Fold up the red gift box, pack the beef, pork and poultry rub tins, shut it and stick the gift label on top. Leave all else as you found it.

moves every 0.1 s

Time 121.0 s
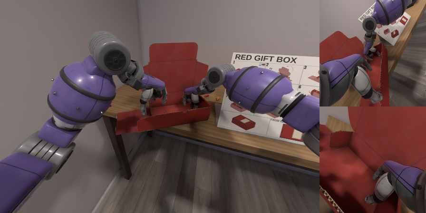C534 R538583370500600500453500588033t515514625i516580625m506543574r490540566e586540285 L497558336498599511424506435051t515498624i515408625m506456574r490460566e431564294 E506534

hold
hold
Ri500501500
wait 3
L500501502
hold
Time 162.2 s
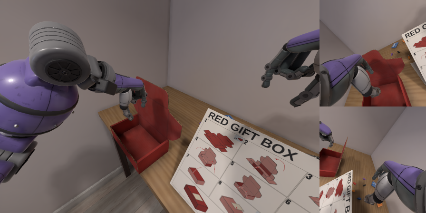C534 R565527306499600509484491598034t516513625i515580625m506543574r490540566e619532253 L484554325507599512449514415029t515484625i515422626m506457574r490460566e413559289 E506534

hold
Rt499499500i500502501m500500501
Rt499493500i501509501m499501513r500499506
Rt499484500i503514501m498512534r499500526
Rt500479499i505520499m498542547r498526550
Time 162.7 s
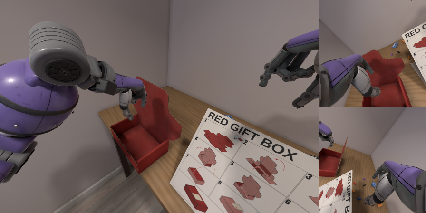C534 R565527306499600509484491598046t515506625i516589626m505544590r490538575e619532253 L484554325507599512449514415029t515484625i515422626m506457574r490460566e413559289 E506534

Rt500482498m499555535r497563548
Ri503511498m500547516r498565527
Rm500526502r500536505
Rm500511500r500515498
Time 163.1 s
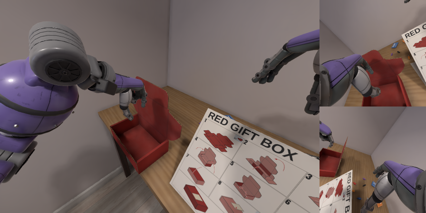C534 R565527306499600509484491598096t515489623i521605624m504602626r487601623e619532253 L484554325507599512449514415029t515484625i515422626m506457574r490460566e413559289 E506534

Ri500499500m500501499r500503499
R510509502500501500500t500504501i500495501m500496500r500498499 L490499497500497500500e488494494
R525522504501504500500i500495501r500497499 L474497493500493500500e472487485
R536530505501506500500t500507501m500495500r500496500 L463495490500490500500e465486478
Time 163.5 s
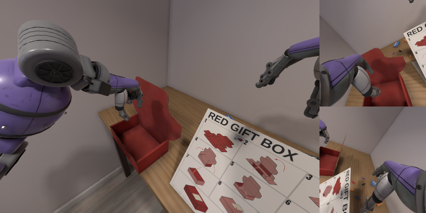C534 R569531307499600509486491599093t515491624i521597627m504601625r488601622e621535247 L479553324506599513453514413029t515484625i515422626m506457574r490460566e407557286 E506534

R540532505500506500500i500502499r500497500 L460494488500489500500e461483472
R541531506500506500500i500504498 L460495489499488500500e463481469
R540531507500507500500 L461495490499488500500
R542531507500508500500 L460495490500488500500
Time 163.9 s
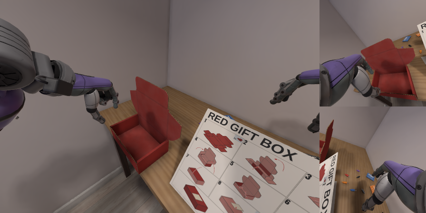C534 R586545310499600509495491599085t515496624i521595627m504598625r488598622e627536228 L462551319504599513469514406029t515484625i515422626m506457574r490460566e392550274 E506534

R542530507500508500500t500503500i500507498m500499500 L460495489500489500500
R541528507500508500500t500509501i500504499m500497500 L460496488499489500500
R542529507499508500500t500499500i501504498m499500500 L460496488499488500500
R540528506499507500500m500501500 L462496489500488500500
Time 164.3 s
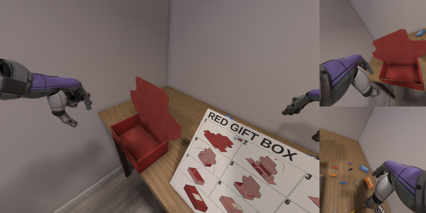C534 R604558313500600508507492599080t515501625i521597627m504596625r488598622e627531216 L445549314502599514485514402029t515484625i515422626m506457574r490460566e381543256 E506534

R537525506499507500500 L466496490500489500500e481445436
R535523506499507499500 L469496489500490501500e491436433
R537526507499508500500i500504498 L466496488500489500500e501442433
R539527507499508500500i500505498 L466496489500489499500e507461445
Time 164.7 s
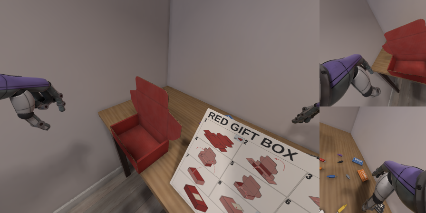C534 R620568315501600507517493598086t515496624i521595627m504598625r488598622e627531215 L431548310500599514501514401029t515484625i515422626m506457574r490460566e376519228 E506534

R542529507498508500500t501506501m500498500 L477497493
R542530508498508500500t501513501i500502499m500496500 L492499497500497500500
R541531508498509500500t501518501i500498500m500495500 L499500500
R540531508498509500500t500494499i500502498m500502500
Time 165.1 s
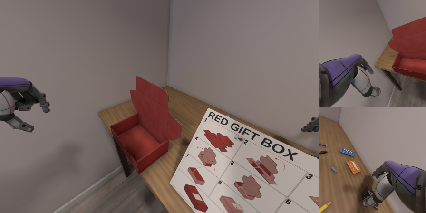C534 R638581318500600503529497596071t516508626i521593628m504594625r488598622e627535218 L425547307499599514508514401029t515484625i515422626m506457574r490460566e378514220 E506534

R539532506498508500500i500505498
R536534506499508500500i500507497
R532539506499507500500i500505497
R524538505499505500500e496516515
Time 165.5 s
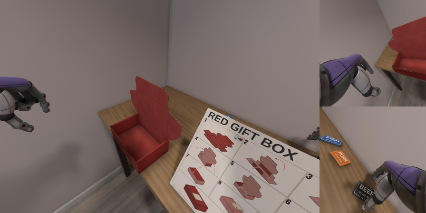C534 R653595321499600501539499592085t515496624i521595627m504598625r488598622e626543226 L425547308499599514508514401029t515484625i515422626m506457574r490460566e378514220 E506534

R513525503499503499500e497509509
R504507501i500502499e499503502
hold
hold
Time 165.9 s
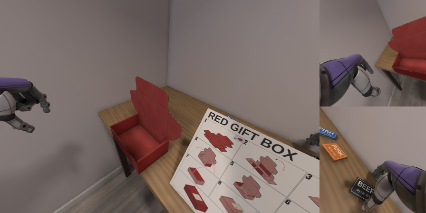C534 R657602321500600500542500591087t515496624i521598625m504598625r488598622e626546228 L425547308499599514508514401029t515484625i515422626m506457574r490460566e378514220 E506534

hold
hold
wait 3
R500500501e501493502
Re501490501
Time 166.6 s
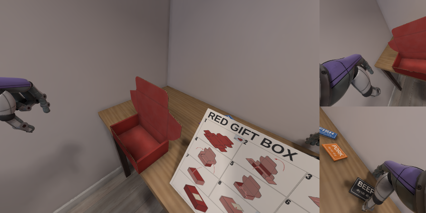C534 R657602322500600500542500591087t515496624i521598625m504598625r488598622e626545228 L425547308499599514508514401029t515484625i515422626m506457574r490460566e378514220 E506534

hold
Re501493502
hold
Re501491501
